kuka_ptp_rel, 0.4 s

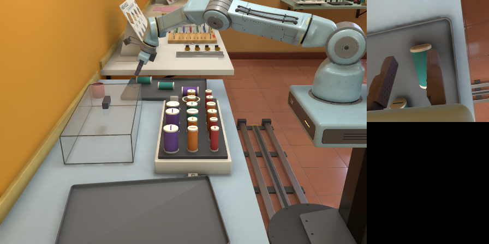R joints 17 75 -39 46 46 61 109, 751 -353 64, 42 -2 -91, -4 -100 0, 40. Torso joints 523. Base. Camera 546 1112 514, 1 -90 -43, -100 -1 0

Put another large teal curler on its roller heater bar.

PTP_REL {A1 0.78, A2 2.04, A3 0.60, A4 -1.38, A5 0.78, A6 -1.23, A7 0.06}
